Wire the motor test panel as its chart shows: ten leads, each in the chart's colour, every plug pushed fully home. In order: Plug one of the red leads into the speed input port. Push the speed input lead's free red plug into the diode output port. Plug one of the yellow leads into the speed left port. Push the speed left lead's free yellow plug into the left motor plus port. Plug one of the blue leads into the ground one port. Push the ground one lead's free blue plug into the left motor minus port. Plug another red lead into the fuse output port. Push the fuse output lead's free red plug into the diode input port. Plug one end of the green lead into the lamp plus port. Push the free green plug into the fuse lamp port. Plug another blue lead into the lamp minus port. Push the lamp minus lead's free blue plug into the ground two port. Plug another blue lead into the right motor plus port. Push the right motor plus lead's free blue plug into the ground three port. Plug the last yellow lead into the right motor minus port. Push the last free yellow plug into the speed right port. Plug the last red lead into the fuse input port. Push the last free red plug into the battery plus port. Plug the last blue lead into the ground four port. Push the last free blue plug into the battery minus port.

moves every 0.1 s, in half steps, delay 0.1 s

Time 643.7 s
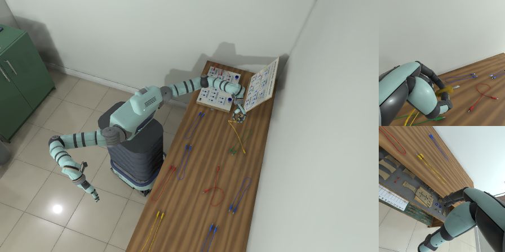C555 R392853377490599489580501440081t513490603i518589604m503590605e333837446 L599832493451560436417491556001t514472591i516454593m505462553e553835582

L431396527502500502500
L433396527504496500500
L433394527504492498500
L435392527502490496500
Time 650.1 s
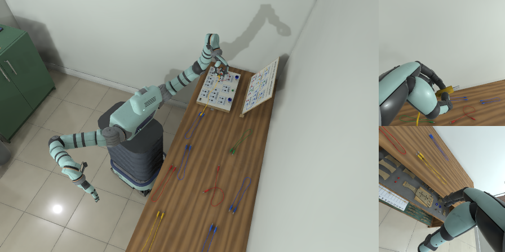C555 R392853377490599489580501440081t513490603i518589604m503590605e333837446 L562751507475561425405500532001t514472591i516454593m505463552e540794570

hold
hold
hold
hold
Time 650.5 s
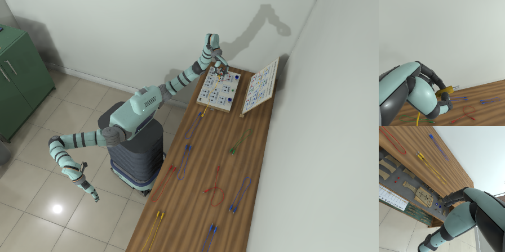C555 R392853377490599489580501440081t513490603i518589604m503590605e333837446 L562751507475561425405500532001t514472591i516454593m505463552e540794570

hold
hold
hold
hold
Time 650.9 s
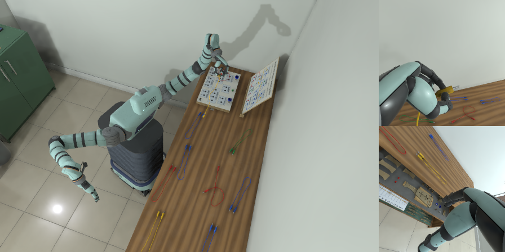C555 R392853377490599489580501440081t513490603i518589604m503590605e333837446 L562751507475561425405500532001t514472591i516454593m505463552e540794570

hold
hold
hold
hold
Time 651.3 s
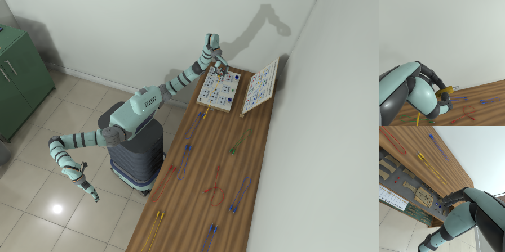C555 R392853377490599489580501440081t513490603i518589604m503590605e333837446 L562751507475561425405500532001t514472591i516454593m505463552e540794570

hold
hold
hold
hold
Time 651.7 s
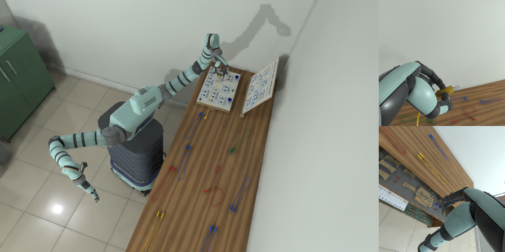C555 R392853377490599489580501440081t513490603i518589604m503590605e333837446 L562751507475561425405500532001t514472591i516454593m505463552e540794570

hold
hold
L511512511502500498500
L528530521506504497500
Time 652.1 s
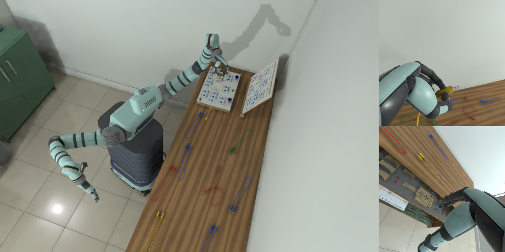C555 R392853377490599489580501440081t513490603i518589604m503590605e333837446 L562751507475561425405500532001t514472591i516454593m505463552e540794570

L547550531519512494500
L562568537529518489500t503483490i503515489
L570576540534520486500t504481489i504517487
L572578542536520484500t504479487i504519485
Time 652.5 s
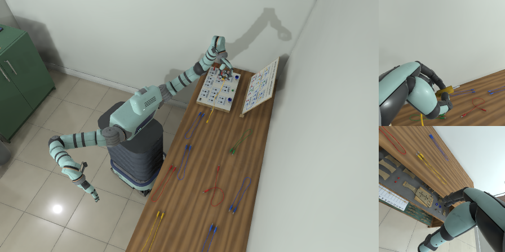C555 R392853377490599489580501440081t513490603i518589604m503590605e333837446 L572762513473572436408500539001t514472591i516454593m505463552e543799572

L570580544534520482500t504477485i505520483
L568582544532520479500t504476483i506522481
L570582544530518479500
L570582542530518479500
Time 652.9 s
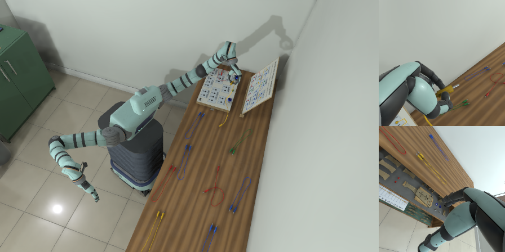C555 R392853377490599489580501440081t513490603i518589604m503590605e333837446 L588782523476589461416500554001t515472591i515454593m505463552e546805573

L568582542530518479500
L562576539526518479500
L549560532520514482500
L532542522514510485500
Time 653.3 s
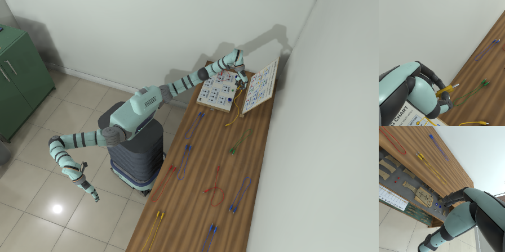C555 R392853377490599489580501440081t513490603i518589604m503590605e333837446 L604801533486598484424500565001t515472591i515454593m505463552e550813574

L515518512509504493500
Lt503478485i505521483
L498496500500500498500t502481488i504518486m500499500
Lt502486492i503514490m500499499
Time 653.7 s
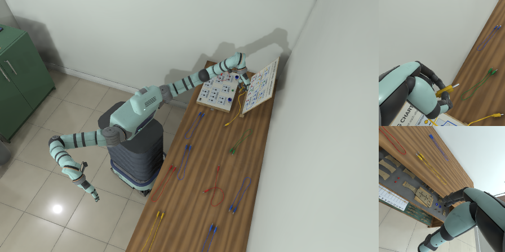C555 R392853377490599489580501440081t513490603i518589604m503590605e333837446 L609807536492599492427499568001t515472591i515454593m505463552e551816575

L498498502t502488493i503513491m500499500
hold
Li503512492m500500501
hold
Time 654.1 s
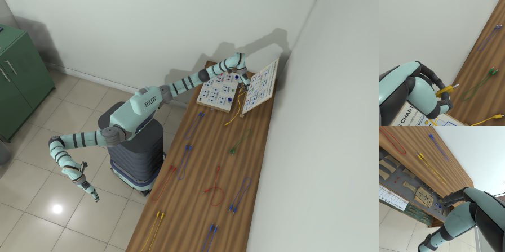C555 R392853377490599489580501440081t513490603i518589604m503590605e333837446 L609807536493599492427500568002t515472591i515454593m505462552e551816575

hold
hold
B494499507
B481497522
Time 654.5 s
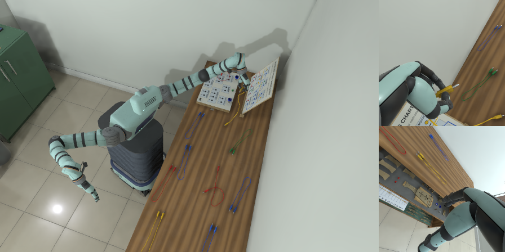C555 R392853377490599489580501440081t513490603i518589604m503590605e333837446 L609807536493599492427500568002t515472591i515454593m505462552e551816575

B467494539
B456492552
B450490560
B448490561
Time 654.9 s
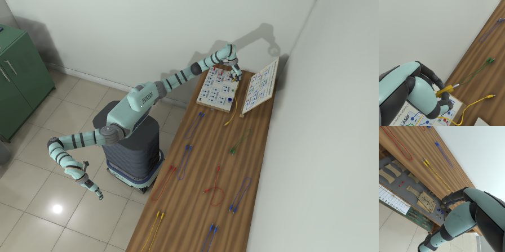C555 R397853380491599488586501449081t513490603i518589604m503590605e330837443 L595807562493599491420500560002t515472591i515454593m505462552e532816595

B452491557
L505502492 B461493547
B474495532
B488498515
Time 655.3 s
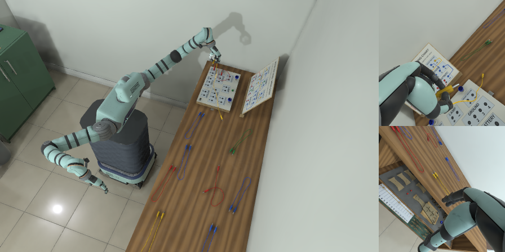C555 R401853386494599486594501465081t513490603i518589604m503590605e327837435 L565806599495599490411501545002t515472591i515454593m505462552e499816620

hold
hold
hold
hold
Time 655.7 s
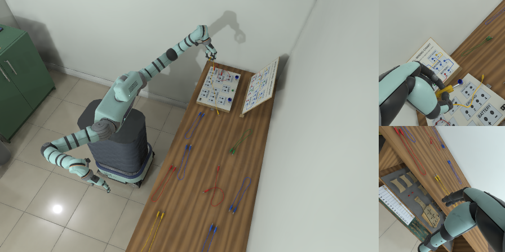C555 R404854387494599486595501467081t513490603i518589604m503590605e326837434 L562807604495599490410500543002t515472591i515454593m505462552e494816624

hold
hold
hold
hold
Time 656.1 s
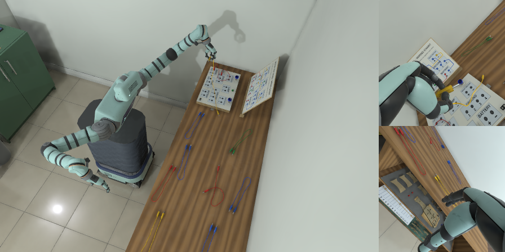C555 R403853387494599486595501467081t513490603i518589604m503590605e326837434 L561806604496599490410500543002t515472591i515454593m505462552e494816624

hold
Lt501487494
hold
hold
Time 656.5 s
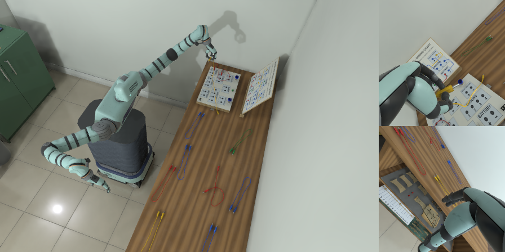C555 R403853387494599486595501467081t513490603i518589604m503590605e326837434 L561807604495599490410500543002t515472591i515454593m505462552e494816624

hold
L500500502
L509516513506504497500
L519534526513508493500
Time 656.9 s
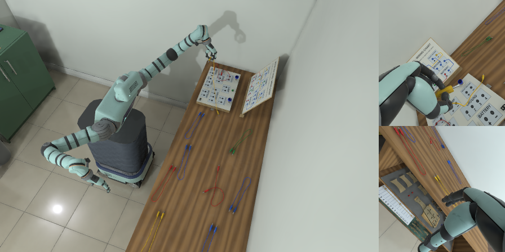C555 R403853387494599486595501467081t513490603i518589604m503590605e326837434 L561807604495599490410500543002t514473591i515454593m505462552e494816624

L532556542521512488500t501486493i503513491
L542574553528516485500t501485492i503514490
L548582558528518481500t502483490i504516488
L548584558528520479500t502481489i504518487
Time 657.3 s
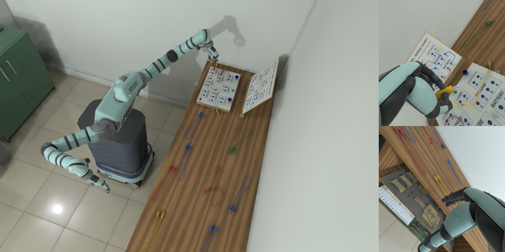C555 R403853387494599486595501467081t513490603i518589604m503590605e326837434 L569820613503600506414500551002t514472591i516454593m505462552e494823627

L546584557530520479500t503479487i504519485
L546586557529518477500t504477485i505521482
L546586557529518475500t504476484i505522481
L544588557529520473500
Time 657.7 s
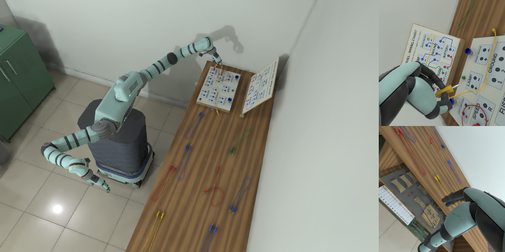C555 R403853387494599486595501467081t513490603i518589604m503590605e326837434 L581839627521594525423500563001t514472591i516454593m505462552e493834632

L544590557527522473500
L542590555527522471500
L535584546525520471500
L526570537521518472500
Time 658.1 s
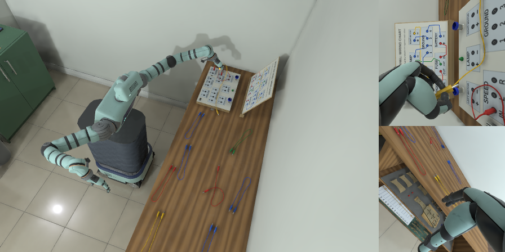C555 R403853387494599486595501467081t513490603i518589604m503590605e326837434 L592860640544581539434500575001t513472591i516454593m505462552e490846636

L516552522514512479500
L507534511507506489500
L502514504t503479487i504519485
L498502500500500498500t503483490i503516489m500500499
